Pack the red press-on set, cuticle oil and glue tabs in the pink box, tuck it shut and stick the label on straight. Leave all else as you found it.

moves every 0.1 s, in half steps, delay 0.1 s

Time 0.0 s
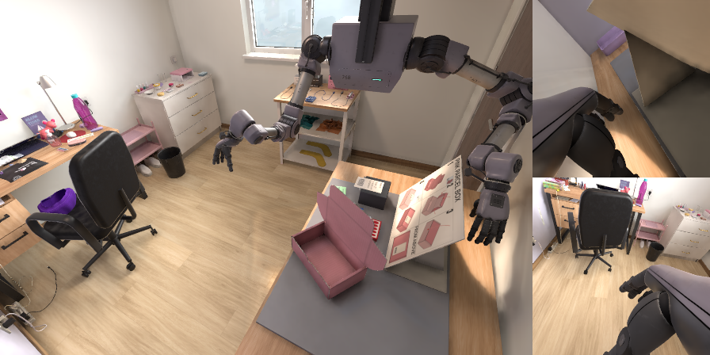C539 R440656464485593466433516573096t515488623i526605624m505606625r484606622l460602603e513644517 L661683389500600500548500588096t515512623i526395624m505394625r484394622l460398603e719605471

hold
R500504502500496502500t500503501i500497501m500496500r500496500l501497501 L500496488
R502512502500492502500t500507501i499493501m500493500r501493500l501495503 L502492468
R504522504500486504500t500510501i499490501m500490500r501490500l502493503 L498482454
R504528506500480508500t500511500i499490500m500489500r501490500l501494503 L494472450502502500500
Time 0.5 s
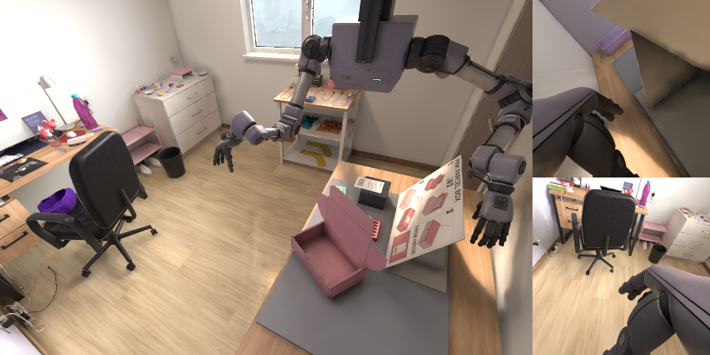C539 R440657464485593466430515570092t515493624i525600626m505601625r484601622l461598605e513645518 L661681385500600500548500588096t515512623i526395624m505394625r484394622l460398603e718607471

R504534508500478508500t500510500i499490500m500489500r501489500l501495502 L486456450504504502500
R504538510502476508500t500511500i499490500m500489500r501489500l501494502 L476438448506504504500
R504538508500474510500t500511500i499489500m500489500r501489500l502492502 L468426448506504504500
R504538510500474510500t500511500i499490500m500489500r501489500l502491502 L466420450506506504500
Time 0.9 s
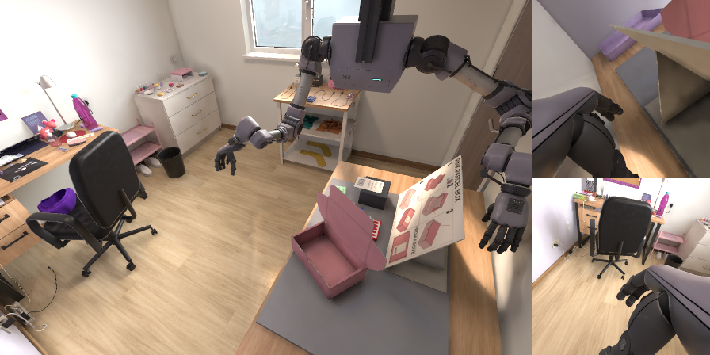C539 R441665466486592464418509557066t515506624i524587626m505587625r486587622l463590608e517649526 L657670374498600504551498586096t515512623i526395624m505394625r484394622l460398603e713611464

R504538510500474510500t500511500i499490500m500489500r501489500l502490501 L464418456506506504500
R504538510500474510500t500505500i500498500m500499500r500495500l502491500 L458414460504504504500
R504538510500474510500t501519497i499491499m500495499r500496500l502492500 L452414472500502506500
R504538510500474508500t500499500i500497500m500498500l500501500 L448416486494500506500
